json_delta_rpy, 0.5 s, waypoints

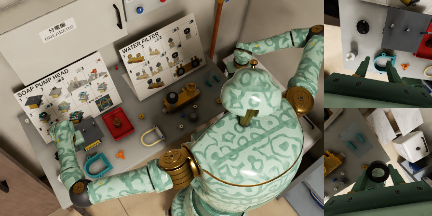R 382 -288 140, -2 0 -100, -31 -95 0, 56. L 425 525 136, 0 0 -100, 0 -100 0, 46. Base. Camera -229 424 1502, 42 -21 -88, -49 -87 -2

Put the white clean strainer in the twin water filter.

{"right": {"position": {"x": 0.0, "y": -0.2, "z": 0.0}, "grip": 0.42}, "left": {"position": {"x": -38.2, "y": 100.9, "z": -15.3}, "rotation": {"roll": 0.0, "pitch": 0.0, "yaw": 0.2}}, "base": {"forward": 0.2, "left": -0.1, "turn_left": 0.0}}
